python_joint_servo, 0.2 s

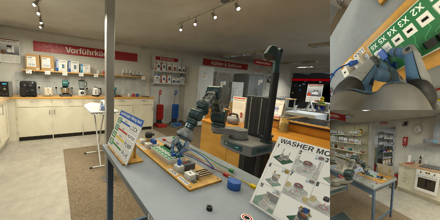R joints 37 -66 35 90 13 23 -167, 724 111 60, 55 7 -83, -82 -10 -56, 0, tips 0 27 123, 27 0 157, 0 -15 92, -26 0 157. Torso joints 555. Base. Camera 1295 1003 467, -47 -87 -15, -88 47 5
arm.servo_j([0.654, -1.153, 0.612, 1.568, 0.220, 0.396, -2.913])
arm.gripper.move(0.000)
arm.move_thumb(0.000, 0.027, 0.123)
arm.move_index(0.027, 0.000, 0.157)
arm.move_middle(0.000, -0.015, 0.092)
arm.move_ring(-0.026, 0.000, 0.157)
torso.move(0.555)
base.move(0.000, 0.000, 0.000)

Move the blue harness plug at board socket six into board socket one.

arm.servo_j([0.652, -1.150, 0.615, 1.564, 0.221, 0.398, -2.915])
arm.move_thumb(0.000, 0.030, 0.118)
arm.move_middle(0.000, -0.022, 0.091)
arm.move_ring(-0.028, 0.000, 0.157)
